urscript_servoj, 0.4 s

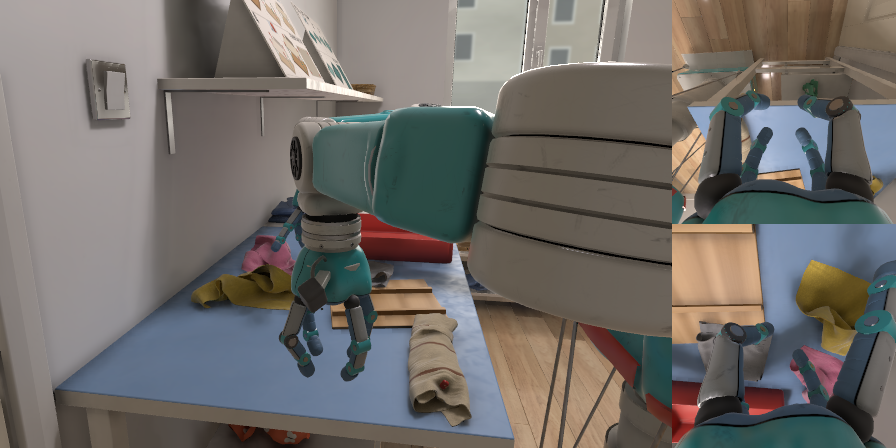R joints 95 53 -80 81 99 -85 82, 564 -227 105, 4 2 -100, 82 -57 2, 34, tips 0 -24 123, 96 0 108, 0 24 123, -94 0 110. L joints 95 59 -77 105 -80 87 108, 468 197 110, 0 0 -100, 74 67 0, 44, tips 0 29 123, 29 0 123, 0 -29 123, -29 0 123. Torso joints 297. Base. Camera 405 646 371, 12 -96 -24, -99 -13 0
servoj([1.6533, 0.9337, -1.3889, 1.4129, 1.7228, -1.4783, 1.4305]) # right
rq_move(186) # right
set_thumb([0.000, -0.024, 0.123]) # right
set_index([0.096, 0.000, 0.108]) # right
set_middle([0.000, 0.024, 0.123]) # right
set_ring([-0.094, 0.000, 0.110]) # right
servoj([1.6507, 1.0255, -1.3442, 1.8249, -1.4048, 1.5152, 1.8800]) # left
rq_move(166) # left
set_thumb([0.000, 0.029, 0.123]) # left
set_index([0.029, 0.000, 0.123]) # left
set_middle([0.000, -0.029, 0.123]) # left
set_ring([-0.029, 0.000, 0.123]) # left
set_torso([0.297])
set_base([0.000, 0.000, 0.0000])

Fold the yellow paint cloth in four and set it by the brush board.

servoj([1.6528, 0.7607, -1.3827, 1.1846, 1.7048, -1.5039, 1.0889]) # right
set_thumb([0.000, -0.023, 0.123]) # right
set_middle([0.000, 0.023, 0.123]) # right
set_ring([-0.097, 0.000, 0.108]) # right
set_index([0.030, 0.000, 0.123]) # left
set_middle([0.000, -0.028, 0.123]) # left
set_ring([-0.030, 0.000, 0.123]) # left
set_base([0.000, 0.000, 0.0003])
